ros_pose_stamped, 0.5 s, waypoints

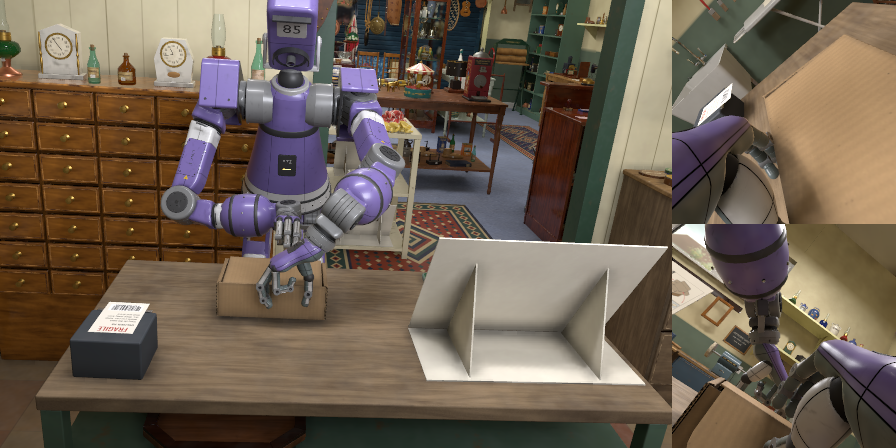R 471 22 85, 83 -2 -56, 56 -2 83, 29, tips 14 21 125, 23 65 125, 6 66 125, -10 40 66. L 642 19 55, 11 1 -99, -9 100 0, 59, tips 15 -10 124, 24 -83 125, 7 -84 125, -10 -40 66. Base. Camera 1776 22 630, -94 7 -33, 5 100 7
right_pose: {position: {x: 0.4711, y: 0.0222, z: 0.0848}, orientation: {x: 0.633, y: 0.617, z: 0.328, w: 0.335}}
right_gripper: {position: 0.0293}
right_thumb: {thumb_x: 0.0141, thumb_y: 0.0211, thumb_z: 0.1253}
right_index: {index_x: 0.0234, index_y: 0.0652, index_z: 0.1252}
right_middle: {middle_x: 0.0059, middle_y: 0.0657, middle_z: 0.1255}
right_ring: {ring_x: -0.0101, ring_y: 0.0403, ring_z: 0.0661}
left_pose: {position: {x: 0.6419, y: 0.0194, z: 0.0548}, orientation: {x: -0.047, y: 0.997, z: 0.002, w: 0.058}}
left_gripper: {position: 0.0587}
left_thumb: {thumb_x: 0.0146, thumb_y: -0.0100, thumb_z: 0.1242}
left_index: {index_x: 0.0236, index_y: -0.0834, index_z: 0.1250}
left_middle: {middle_x: 0.0067, middle_y: -0.0841, middle_z: 0.1252}
left_ring: {ring_x: -0.0098, ring_y: -0.0404, ring_z: 0.0659}
base: {forward: 0.0000, left: 0.0000, turn_left: 0.000}

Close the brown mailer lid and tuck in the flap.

right_pose: {position: {x: 0.4537, y: 0.0211, z: 0.0912}, orientation: {x: 0.616, y: 0.599, z: 0.358, w: 0.364}}
right_gripper: {position: 0.0118}
right_thumb: {thumb_x: 0.0154, thumb_y: 0.0343, thumb_z: 0.1238}
right_index: {index_x: 0.0234, index_y: 0.0611, index_z: 0.1252}
right_middle: {middle_x: 0.0059, middle_y: 0.0607, middle_z: 0.1255}
right_ring: {ring_x: -0.0102, ring_y: 0.0405, ring_z: 0.0655}
left_pose: {position: {x: 0.6393, y: 0.0182, z: 0.0528}, orientation: {x: -0.046, y: 0.997, z: 0.003, w: 0.060}}
left_gripper: {position: 0.0601}
left_thumb: {thumb_x: 0.0200, thumb_y: -0.0095, thumb_z: 0.1244}
left_index: {index_x: 0.0245, index_y: -0.0845, index_z: 0.1250}
left_middle: {middle_x: 0.0066, middle_y: -0.0835, middle_z: 0.1252}
left_ring: {ring_x: -0.0098, ring_y: -0.0397, ring_z: 0.0665}
base: {forward: 0.0000, left: 0.0001, turn_left: 0.000}
